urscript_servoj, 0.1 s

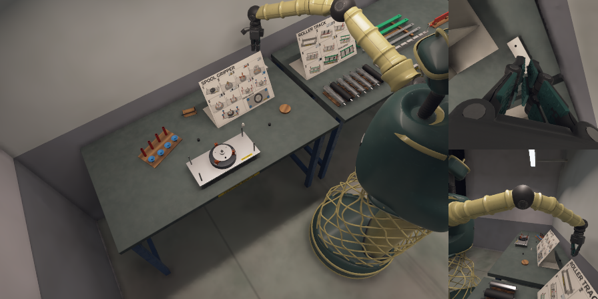R joints 115 33 32 54 -46 -71 -13, 955 -503 1049, 1 0 -100, 25 -97 1, 7. Torso joints 704. Base. Camera 266 916 2289, 34 -44 -83, -88 -47 -11
servoj([2.0008, 0.5787, 0.5546, 0.9364, -0.7945, -1.2368, -0.2198])
rq_move(238)
set_torso([0.704])
set_base([0.000, 0.000, 0.0000])

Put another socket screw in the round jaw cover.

servoj([2.0724, 0.5693, 0.5491, 0.9757, -0.7982, -1.2820, -0.1688])
rq_move(255)
set_base([0.000, 0.000, -0.0002])
